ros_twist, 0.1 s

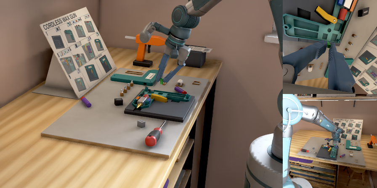R 514 -269 87, 31 -3 -95, 95 -5 31, 10. Base. Camera 201 1349 628, 22 -91 -35, -97 -25 5

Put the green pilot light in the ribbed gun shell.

twist: {linear: {x: 0.026, y: 0.079, z: -0.068}, angular: {x: 0.00, y: -0.02, z: 0.06}}
gripper: {position: 0.000}
cmd_vel: {linear: {x: 0.000, y: 0.000}, angular: {z: 0.00}}
